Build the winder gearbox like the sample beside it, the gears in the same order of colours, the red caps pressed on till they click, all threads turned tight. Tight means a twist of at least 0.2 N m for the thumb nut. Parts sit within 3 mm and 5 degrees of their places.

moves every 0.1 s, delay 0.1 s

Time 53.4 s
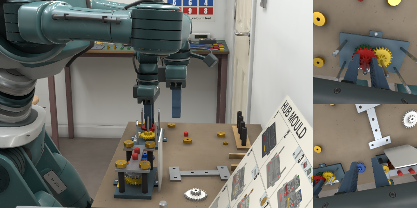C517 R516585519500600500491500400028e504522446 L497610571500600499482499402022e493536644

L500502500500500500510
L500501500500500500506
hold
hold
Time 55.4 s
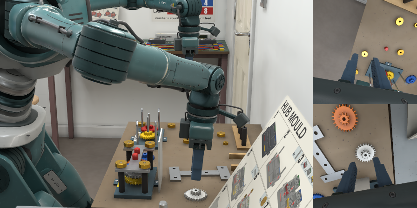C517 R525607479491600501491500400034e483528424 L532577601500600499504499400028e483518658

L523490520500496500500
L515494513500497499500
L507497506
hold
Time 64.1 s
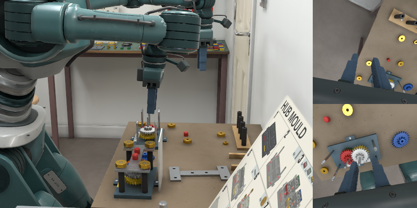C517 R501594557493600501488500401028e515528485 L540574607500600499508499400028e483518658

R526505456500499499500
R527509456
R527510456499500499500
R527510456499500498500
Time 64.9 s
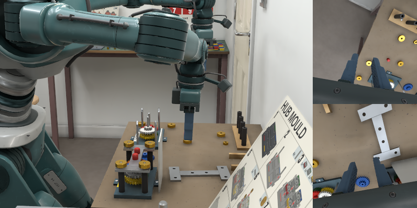C517 R526600515496600501490500401034e504526447 L540574607500600499508499400028e483518658

R527509456
R527509456500499499500
R526509456500499499500
R525509459499500498500
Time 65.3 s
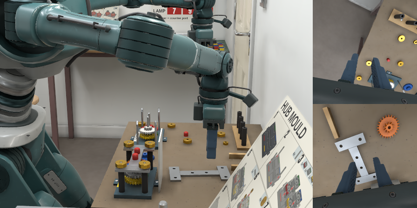C517 R537604498498600501491500400034e499527439 L540574607500600499508499400028e483518658

R523508463
R517505473
R510503483500500499500
R505502492
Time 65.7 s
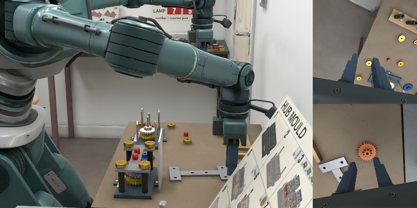C517 R546607483499600500491500400034e494528434 L540574607500600499508499400028e483518658

hold
hold
hold
hold
R500504500
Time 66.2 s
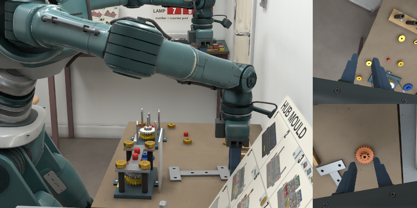C517 R546607482500600500491500400034e494528434 L540574607500600499508499400028e483518658

R500510500500501500500
R499517500500502500500
R500520501500502500500
R500518500
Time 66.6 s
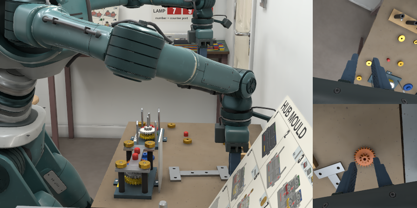C517 R546613483500600500489500401034e495531435 L540574607500600499508499400028e483518658

R500512500
R500506500
hold
R500500500
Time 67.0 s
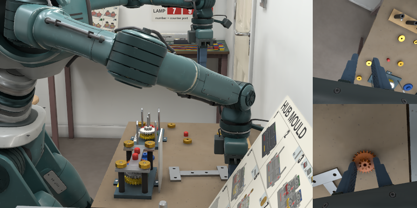C517 R546617482500600500488500401034e495533436 L540574607500600499508499400028e483518658

R500500500500501500466
hold
R500500500500500500500
hold
hold
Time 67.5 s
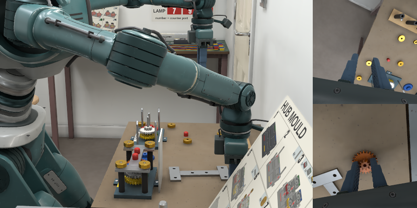C517 R546617482500600500488500401022e495533436 L540574607500600499508499400028e483518658

hold
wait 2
R499492501
R498484504
R492478516e502487500
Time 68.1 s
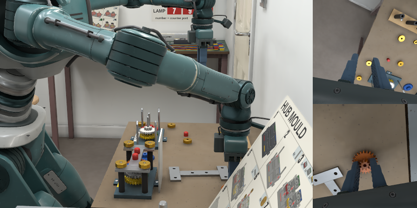C517 R546614483500600500488500401022e495531435 L540574607500600499508499400028e483518658

R484477529500501500500
R478480540
R475486545
R475488547500501501500
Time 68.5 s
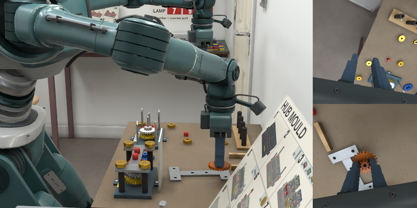C517 R538606497500600499487500401022e497528437 L540574607500600499508499400028e483518658

R475488547
R474488547501501500500
R474487547501502500500
R475487547
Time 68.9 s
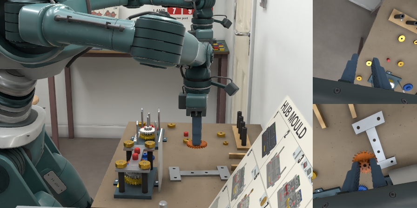C517 R527600518500600500485500401022e504527447 L540574607500600499508499400028e483518658

R475488547500501500500e517496537
R474488548500501500500e516495540
R474488547500501500500e514495544
R474488547
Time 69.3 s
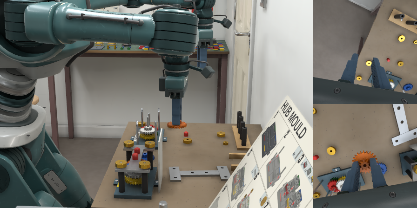C517 R515595539500600499483499401022e512526463 L540574607500600499508499400028e483518658

R475487547500501501500
R475487547
R475490545501501500500
R479502539
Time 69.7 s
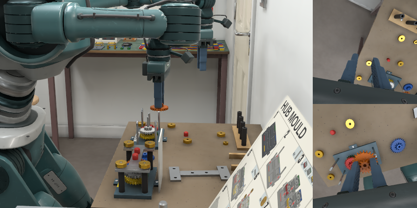C517 R504589560500600499482499402022e515524485 L540574607500600499508499400028e483518658

R483513531501501500500
R490518518
R497517507
R500510501
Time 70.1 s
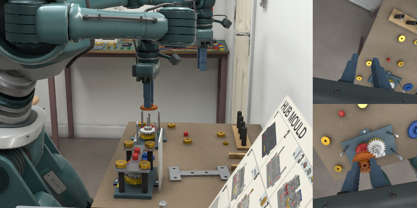C517 R498595571500600500480500402022e514527499 L540574607500600499508499400028e483518658

R500503500500500500500
R500500500
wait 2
R500502500
R500504500
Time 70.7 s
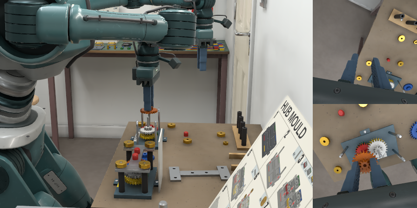C517 R498596571500600500480500402022e514529499 L540574607500600499508499400028e483518658

R500505500
R501505500
R500506500
R500506500
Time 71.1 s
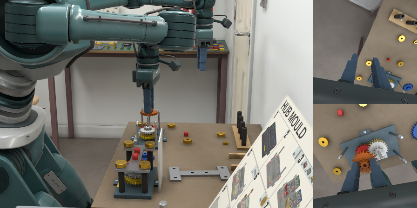C517 R498598571500600500480500402022e514530500 L540574607500600499508499400028e483518658

R500506500
R500505500
R500505500
R500506500
